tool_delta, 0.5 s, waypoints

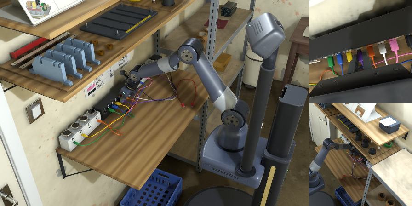R -189 1114 1509, -41 89 22, 49 1 87, 16. Base. Camera 2085, -1 60 80, 100 1 0

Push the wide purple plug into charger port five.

R513500505500501500484 B500500500
